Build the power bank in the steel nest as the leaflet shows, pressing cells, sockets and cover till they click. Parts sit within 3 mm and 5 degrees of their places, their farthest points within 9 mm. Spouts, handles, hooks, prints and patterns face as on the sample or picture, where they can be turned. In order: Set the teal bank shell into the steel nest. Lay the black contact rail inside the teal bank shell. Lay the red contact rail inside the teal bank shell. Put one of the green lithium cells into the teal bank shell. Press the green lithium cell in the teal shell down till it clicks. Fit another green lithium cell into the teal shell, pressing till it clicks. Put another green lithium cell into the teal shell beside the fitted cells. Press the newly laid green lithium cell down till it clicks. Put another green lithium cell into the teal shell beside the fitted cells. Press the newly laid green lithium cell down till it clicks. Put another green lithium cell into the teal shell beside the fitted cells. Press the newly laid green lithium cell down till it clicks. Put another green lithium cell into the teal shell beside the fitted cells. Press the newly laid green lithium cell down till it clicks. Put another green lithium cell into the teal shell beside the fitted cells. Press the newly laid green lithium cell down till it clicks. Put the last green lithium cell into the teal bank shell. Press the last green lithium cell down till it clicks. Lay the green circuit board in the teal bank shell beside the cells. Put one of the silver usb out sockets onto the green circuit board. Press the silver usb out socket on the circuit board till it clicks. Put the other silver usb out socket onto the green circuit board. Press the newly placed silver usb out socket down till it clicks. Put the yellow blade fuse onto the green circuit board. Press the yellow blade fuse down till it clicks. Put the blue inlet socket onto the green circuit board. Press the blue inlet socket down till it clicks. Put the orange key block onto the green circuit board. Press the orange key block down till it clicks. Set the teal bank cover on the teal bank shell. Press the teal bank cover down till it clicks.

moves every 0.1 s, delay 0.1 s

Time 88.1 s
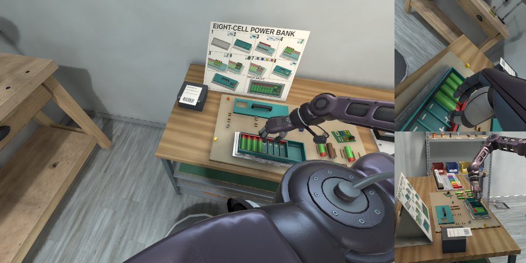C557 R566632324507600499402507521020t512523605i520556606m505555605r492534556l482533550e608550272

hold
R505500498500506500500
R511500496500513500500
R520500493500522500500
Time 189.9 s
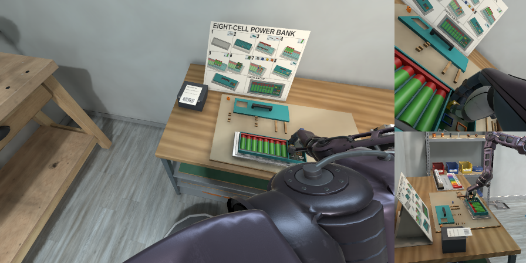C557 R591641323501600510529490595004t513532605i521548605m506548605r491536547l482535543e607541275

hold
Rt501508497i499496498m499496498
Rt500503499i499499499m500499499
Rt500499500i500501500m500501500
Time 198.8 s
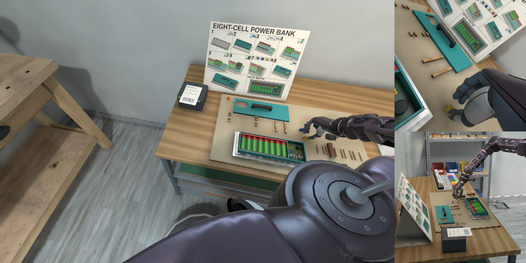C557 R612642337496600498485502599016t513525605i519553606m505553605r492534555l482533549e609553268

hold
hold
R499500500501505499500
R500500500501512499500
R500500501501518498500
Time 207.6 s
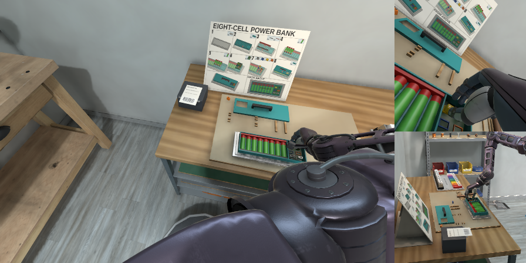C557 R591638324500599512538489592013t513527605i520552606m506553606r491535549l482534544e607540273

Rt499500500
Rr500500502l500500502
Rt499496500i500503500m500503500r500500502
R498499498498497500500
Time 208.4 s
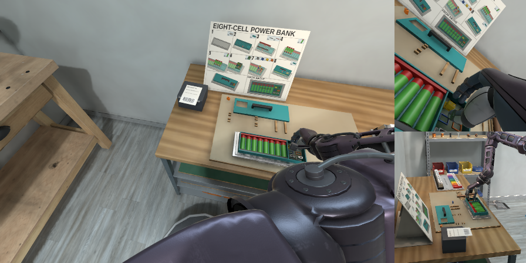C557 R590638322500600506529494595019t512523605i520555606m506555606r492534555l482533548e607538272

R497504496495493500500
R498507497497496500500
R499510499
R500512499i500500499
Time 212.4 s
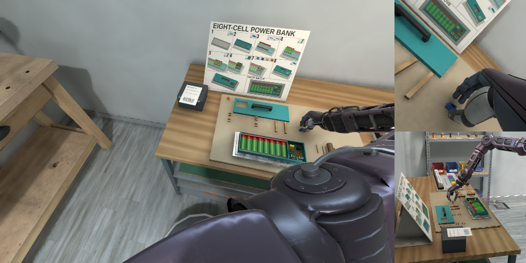C557 R612646347500600500519500598016t512525605i520554606m505554605r492534555l482533550e604548284

hold
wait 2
R498499500
Rt500506500i500494500m500495500
hold
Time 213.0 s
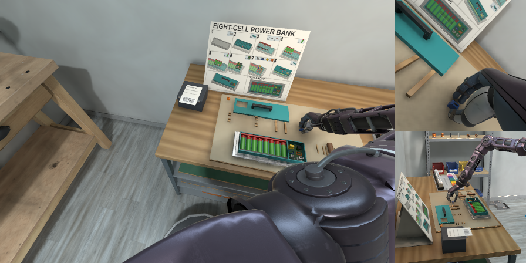C557 R612648347500600500519500598016t512525605i520554606m505554605r492534555l482533550e604550285

R499498500t500506500i500493500m500495500
Rt500506500i500493500m500494500
Rt500501500i500493500m500494500
Rt501504499i499497499m500498499
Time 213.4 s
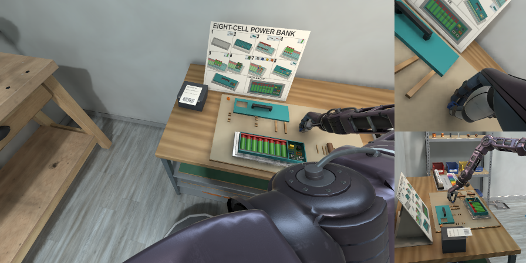C557 R612647347500600500519500598005t512529606i521546607m505547606r492534555l482533550e604550285

Rt501510496i498496497m500498497r500500499l500500499
Rt502516494m500497497r500500497l501500498
Rt502514495i499497498
Rt502511496i499495498m499495498l501500498
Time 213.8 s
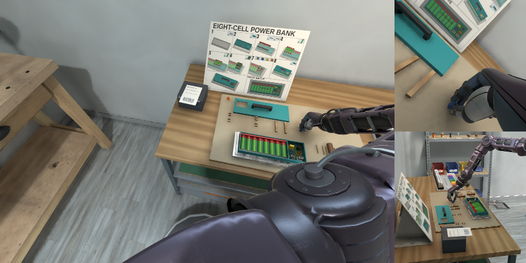C557 R612647347500600500519500598003t512532604i520547606m506549605r492534554l482533549e604550285

Ri499493498r500500498l500500498
Ri499493497m499494497r500500498
R499498500
R499491500r500500498l500501498
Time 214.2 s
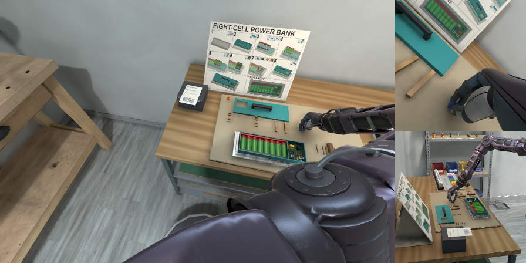C557 R612647347500600500519500598003t512531604i520546606m505548605r492534551l482533546e604550285

R498482498
R493471492501500500500
R487466484503500500500m500495498r500501498l500501498
R479473472505500501500
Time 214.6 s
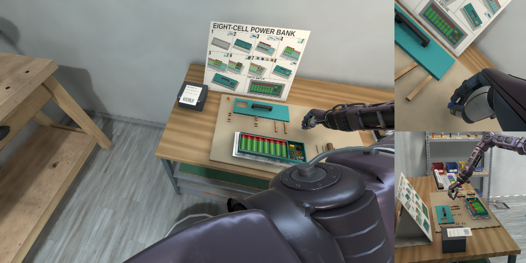C557 R611639345500600501520499598003t512531604i521546605m505548605r492534550l482534545e604544282

R472486462507501502500
R467496456508501503500
R466500456508500503500t502511497r500501499e509505457
R468501459508500503500e506508462
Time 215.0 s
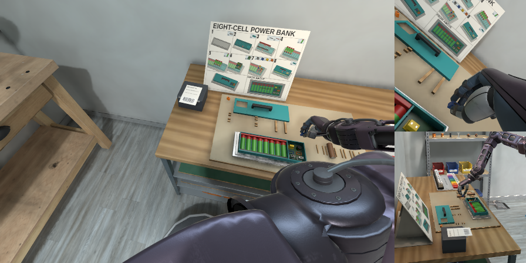C557 R600634331498599511521490597003t512531604i521546605m505548605r492535548l482535543e608539267

R471502463507500503500e504509467
R479507475504500502500
R489512488
R496510497
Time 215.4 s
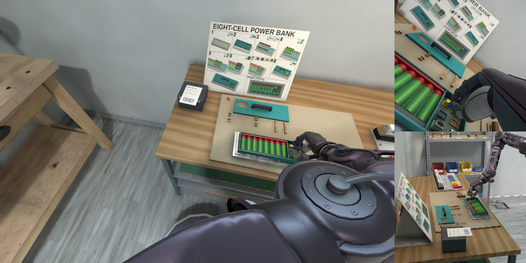C557 R591636318495598519521483596003t512531605i521546605m505548605r492535547l482535543e610543255

R499505500500500500500
hold
hold
hold
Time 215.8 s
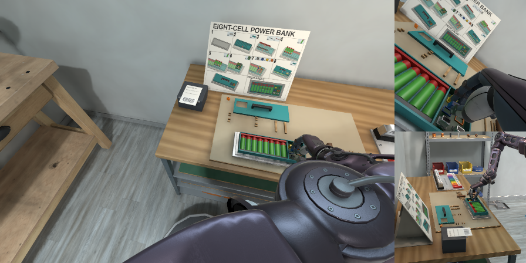C557 R590638318494598519521482596003t512531605i521546605m505548605r492535547l482535543e610545255

R499500501500502500500
R499501501499504501500
R498502500499507501500
R498503500499510501500
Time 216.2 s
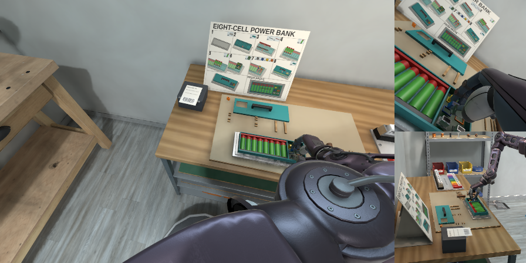C557 R590639318494598519526483595003t512531605i521546605m505548605r492535547l482535543e610545256

R498504500499511501500
R499503500500510501500
R499502500500508501500t503511496r499501499
R499502500500506501500
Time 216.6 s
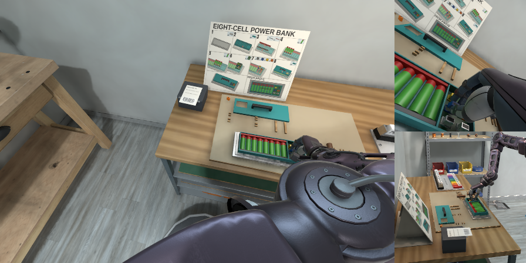C557 R590640318495598519538484591003t512531605i521546605m505548605r492536547l482535543e610547258

R498502501
R498502501
R499502500
hold
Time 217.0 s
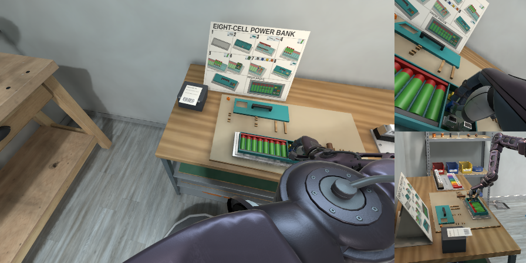C557 R590641318495598519542485590003t512532604i521546605m505548605r491536547l482535543e610548259

hold
R500500499
hold
R500500499499500500500
R499500500496500499500
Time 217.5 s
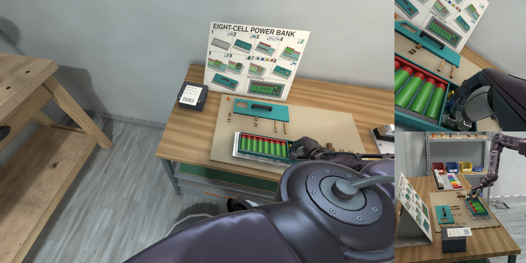C557 R590641317495598519542485590003t512532604i521546605m505548605r491536547l482535543e610548259

R499500502492500497500
R498500503490500497500
R498500503491500497500
R498501503492500497500
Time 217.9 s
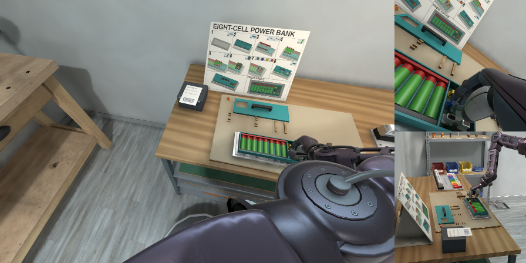C557 R591641318498600509541493591003t513532604i521547605m505548605r491536547l482535543e610545264

R498501503492500497500
Rt502507498i498495499m500496499
Rr500500501
Ri498494498
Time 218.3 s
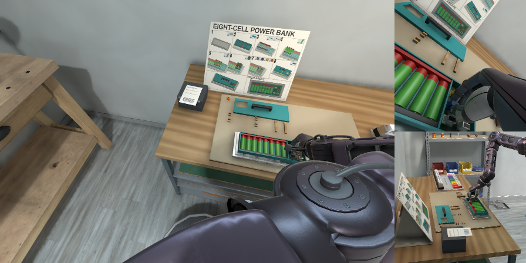C557 R590642318501600500541499591003t513532604i521547606m505548605r491536547l482535543e609544268

hold
hold
Rt501505499i499497499m500498499
Rt500501500i500500501m500499500
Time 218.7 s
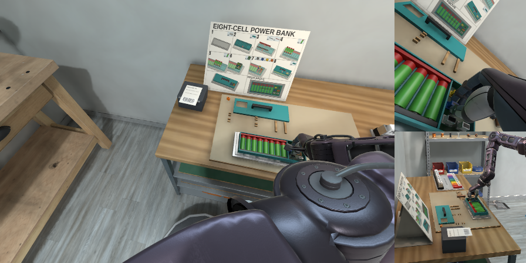C557 R590642318501600500541499591003t513531605i520546606m505548605r491536548l482535543e609544268

Rt500498500i500502500m500502500
Rt500496500i500504500m500504500
hold
Ri500504500
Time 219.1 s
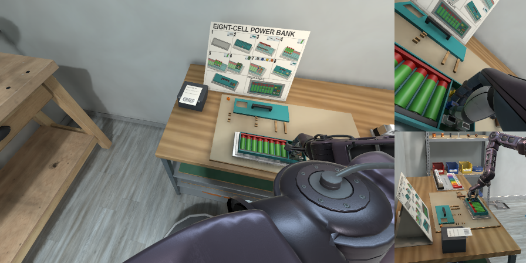C557 R590642318501600500541499591007t513529605i520548606m505550606r491536548l482535543e609544268

Rt500498500i500504500
hold
R499499500t500497500i500505500
R499498500
R499497500t500496500
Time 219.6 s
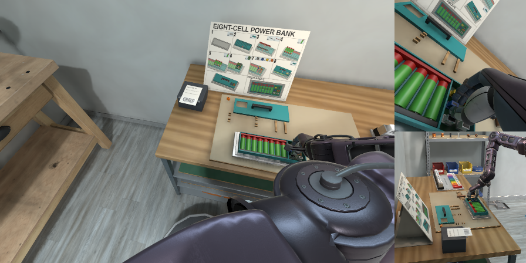C557 R590641318501600500541499591010t513528604i519551605m505552606r491536548l482535543e609544267

Ri501504502
R500498500i501504502
R501498499t500495501i501504501
R503498499
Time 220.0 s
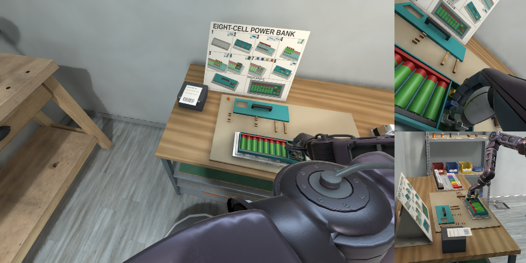C557 R590641318501600500541499591010t514529603i520552606m505552606r491536548l482535543e609544267

R504498499t499494502i501505501
R504497499
R503494499t497495502
R501493500i500506501
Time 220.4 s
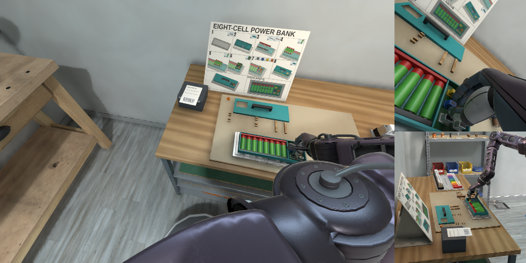C557 R592640318501600500541499591011t515528604i520551605m505552606r491536548l482535543e609542266

R500495500t497494501
Rt497494501
Ri501507502
hold
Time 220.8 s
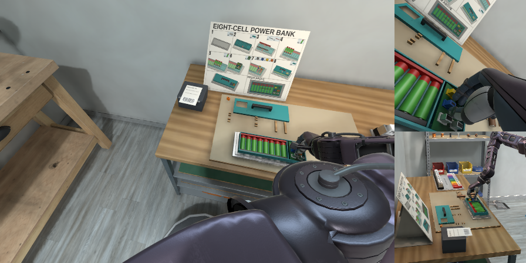C557 R593638318501600500541499591011t514528605i519551605m505552606r491536548l482535543e609541264

Rt497493501
hold
Rt497492500i502507501
R498500501i502508501
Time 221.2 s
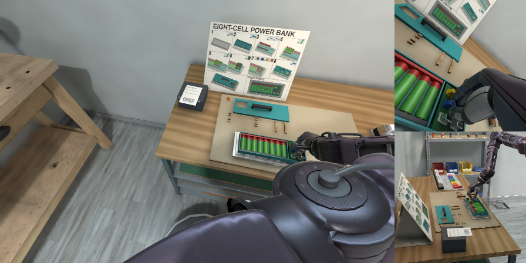C557 R593638318501600500541499591011t514528605i519551606m505552606r491536548l482535543e609541264

hold
hold
Rt497492502i501509502
hold
Rt497491502
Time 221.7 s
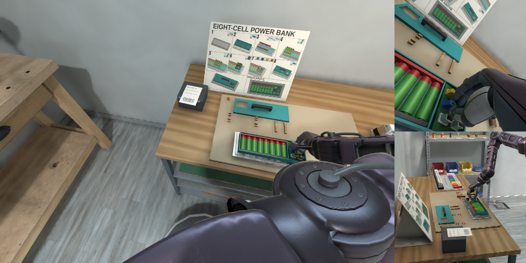C557 R592638318501600500541499591011t513528604i520551605m505552606r491536548l482535543e609541265

R499502500
R499504500i502510502
R499506500
R499506500t496490501
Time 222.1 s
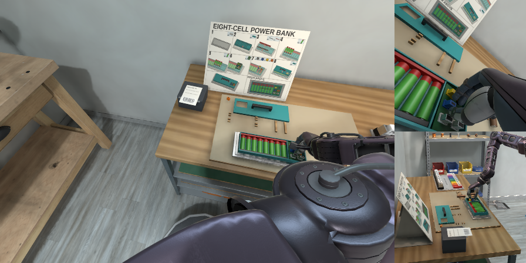C557 R592639318501600500541499591011t514528604i520551606m505552606r491536548l482535543e609542265

R498504500
R496502501t495490501i501510501
R493501501t496492501
R492500502i501508501
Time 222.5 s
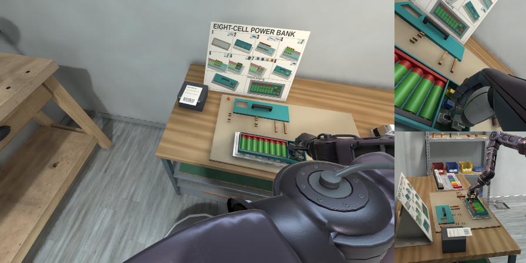C557 R592640318501600500541499591014t513526604i520554606m505552606r491536548l482535543e609543266

R493500502t498492501i501507501
R495499501t499493501
R496496501t501493501i501506501
R497493500
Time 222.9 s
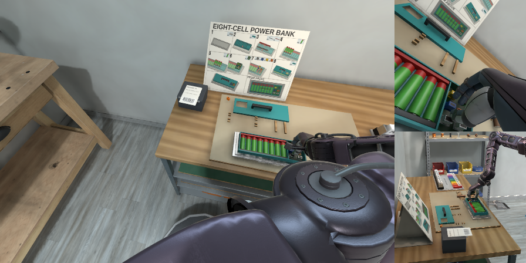C557 R590640318501600500541499591015t510525604i520555606m505552606r491536548l482535543e609543267

R498494500t502497501i501503501l500500501
Rt502505500i500495499r500500502
Rt502507500i499492499r500498505l500498504
Rt501506499r500499503l500499503
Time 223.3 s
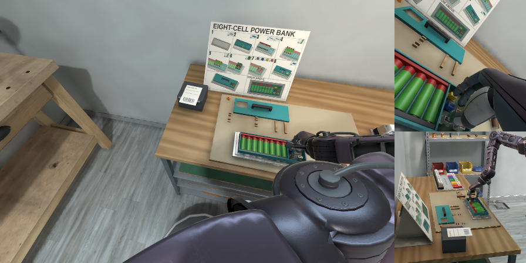C557 R590638318501600500541499591021t512521605i521559607m505552606r491536548l481535544e609542266

Ri499496499r501498504l501498503
R499499499499499500500t500497499i500502499m500504499l501499502
R499498498499496500500m500504500r500499503l501499502
R498498496500492500500t500497500m500503500
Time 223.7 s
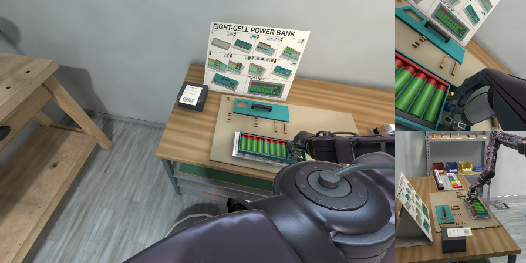C557 R590638318501600500541500591013t513526604i520552605m505552605r492534553l482532548e609542266

R497499494500487500500l500500501
R496501493500486501500r500500501
R497503494500489501500l500500501
R498505496500493500500l500501501
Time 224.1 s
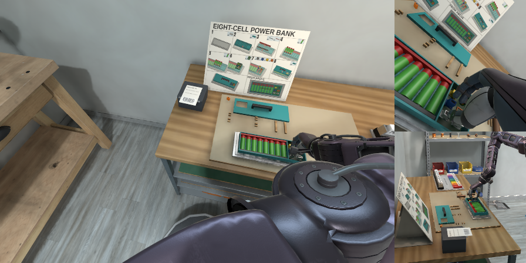C557 R589638316501600500527500596019t513523604i520555605m505555605r492534555l482532549e609540263

R499508498500496500500
R499511500
R500512500
R501514500i500502501
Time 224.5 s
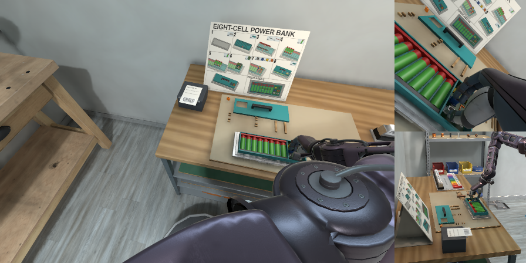C557 R589640315500600501520499598017t513523604i520553604m505554604r492534555l482533550e610542263

R502514500i501504502m500504502
R502514499i501507503
Ri501508504m501507503
Ri501510504m501508504
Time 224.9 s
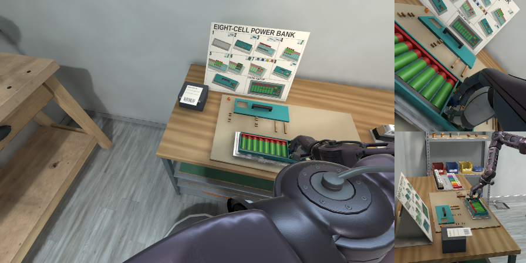C557 R590641317500600502520498598014t513523605i519550602m505550603r492534555l482533550e611543264

R502514499497501500500i501511505m501509504
Ri501512505m501510504
R502514499i501513505m501511504
R502514499t500502500i502511504m501508504
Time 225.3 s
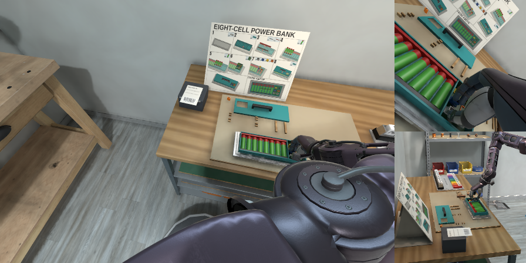C557 R590641317500600503520497598015t513523604i519550604m505552604r492534555l482533550e611543264

R502509500i501508503m500505503
R502500501i502509503
R496492510497502500500m500505502
R487483522499505500500i502508502
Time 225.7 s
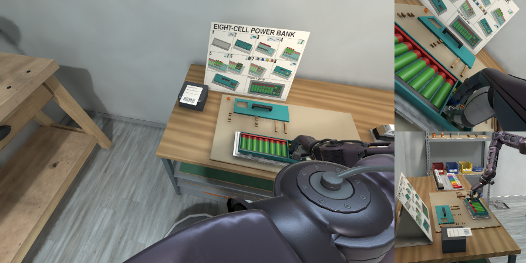C557 R590640316500600501520499598015t513525604i520552605m505554605r492534555l482533550e610542263

R475483534499507500500i500500499m500499499
R469490541499508500500i499496498m500497499
R467498546500509500500i499495498m500497499
R468500549500509500500m500498499
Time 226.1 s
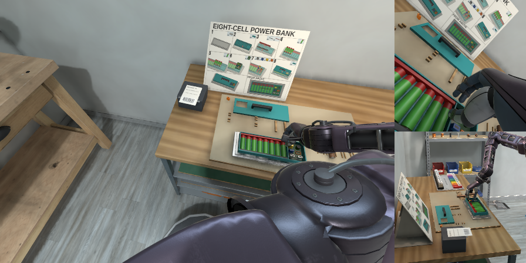C557 R582635327500600499528501596018t513525605i521557606m505556606r492534555l482533550e608542272

R468500549500509500500
R468499547500509500500
R468499547501509499500
R468500547501509499500
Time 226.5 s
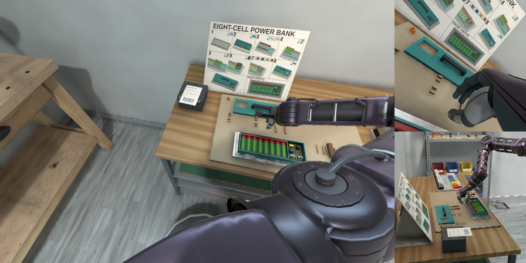C557 R569635346500600499540501592016t513525605i520554605m505554605r492534555l482533550e602552288

R468500547501509500500
R469500547501509500500
R469499547500509500500
R469499547500509499500e459517536
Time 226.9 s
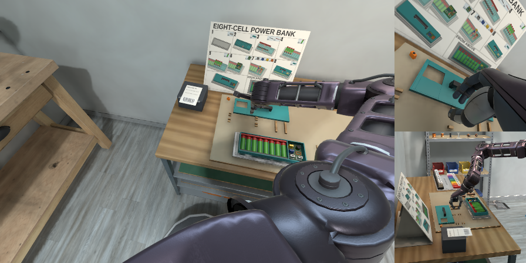C557 R557635365500600500551501586016t513525605i520554605m505554605r492534555l482533550e591562303

R469499546501509500500e455514535
R469500546501509499500e451512532
R472505542501508500500e450513528
R476512535501507500500
